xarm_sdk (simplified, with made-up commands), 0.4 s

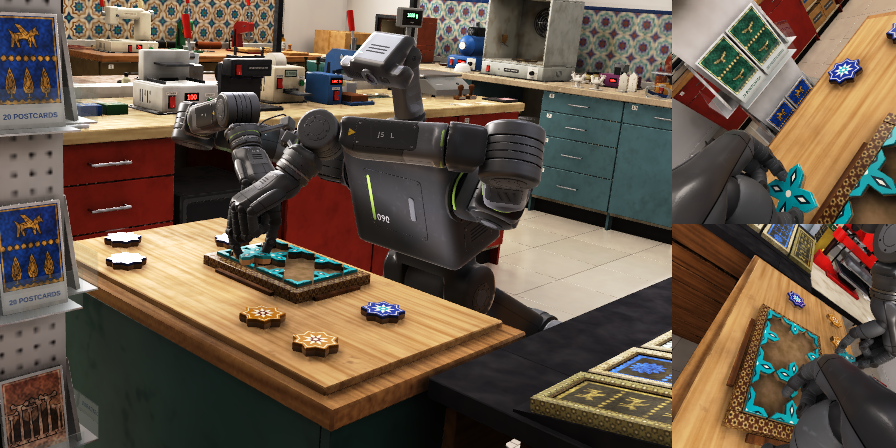R 455 -66 78, 0 1 -100, 26 97 1, 35, tips 15 13 125, 15 81 126, 6 44 73, -10 40 66, -21 39 60. L 609 86 84, 1 0 -100, -93 37 -1, 16, tips 15 -24 124, 15 -67 126, 6 -44 66, -10 -40 59, -21 -40 53. Base. Camera 1459 1096 489, -69 -67 -26, -71 70 7
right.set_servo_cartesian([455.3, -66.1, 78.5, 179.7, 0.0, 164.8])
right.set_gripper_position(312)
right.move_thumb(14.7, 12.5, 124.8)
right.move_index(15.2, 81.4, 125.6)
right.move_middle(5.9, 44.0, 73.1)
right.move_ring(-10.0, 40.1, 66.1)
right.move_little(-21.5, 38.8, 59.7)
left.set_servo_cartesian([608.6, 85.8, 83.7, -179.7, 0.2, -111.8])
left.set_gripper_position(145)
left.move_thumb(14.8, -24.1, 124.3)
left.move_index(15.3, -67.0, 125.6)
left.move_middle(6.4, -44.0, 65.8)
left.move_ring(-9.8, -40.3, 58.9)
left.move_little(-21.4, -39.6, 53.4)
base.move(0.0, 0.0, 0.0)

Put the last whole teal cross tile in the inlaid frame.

right.set_servo_cartesian([465.1, -141.2, 60.1, 180.0, -0.2, 149.9])
right.set_gripper_position(379)
right.move_thumb(14.7, 6.9, 124.7)
right.move_index(15.2, 86.4, 125.5)
right.move_middle(5.7, 43.3, 74.7)
right.move_ring(-10.0, 40.1, 66.2)
right.move_little(-21.2, 38.9, 59.8)
left.set_servo_cartesian([517.7, 84.5, 74.0, -180.1, -0.1, -130.8])
left.set_gripper_position(16)
left.move_thumb(16.0, -40.7, 120.3)
left.move_index(17.2, -51.1, 121.1)
left.move_middle(6.4, -45.0, 62.3)
left.move_ring(-9.9, -41.3, 56.7)
left.move_little(-21.0, -41.3, 51.2)
base.move(-0.1, 0.0, 0.0)
